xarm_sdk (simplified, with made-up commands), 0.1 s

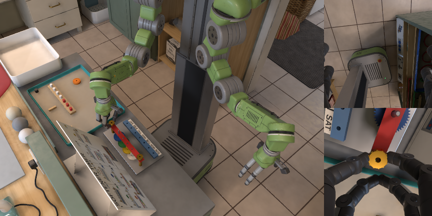R 478 -68 88, 0 0 -100, 97 23 0, 18, tips 18 -16 146, 18 17 146, -18 6 146, -18 -4 146. L 245 555 125, 0 0 -100, 96 -29 0, 126, tips 18 74 147, 18 -74 147, -18 -74 147, -18 74 147. Base. Camera 905 618 1135, -48 -42 -77, -68 73 2
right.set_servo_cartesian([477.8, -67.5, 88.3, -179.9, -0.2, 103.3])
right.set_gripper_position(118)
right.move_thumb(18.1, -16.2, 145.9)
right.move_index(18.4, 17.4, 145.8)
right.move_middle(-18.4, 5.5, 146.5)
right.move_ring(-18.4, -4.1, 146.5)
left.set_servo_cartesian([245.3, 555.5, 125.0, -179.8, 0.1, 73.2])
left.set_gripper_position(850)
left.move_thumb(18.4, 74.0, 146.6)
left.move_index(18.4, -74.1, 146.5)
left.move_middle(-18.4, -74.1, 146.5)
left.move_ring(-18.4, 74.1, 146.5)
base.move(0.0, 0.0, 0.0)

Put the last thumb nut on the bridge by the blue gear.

right.set_servo_cartesian([472.5, -67.6, 87.8, -179.9, -0.1, 85.3])
right.set_gripper_position(19)
right.move_thumb(18.4, 5.1, 135.8)
right.move_index(18.4, -13.3, 130.6)
right.move_middle(-18.4, -26.0, 126.0)
right.move_ring(-18.4, 27.3, 125.8)
left.set_servo_cartesian([245.6, 555.3, 124.9, -179.8, 0.1, 73.2])
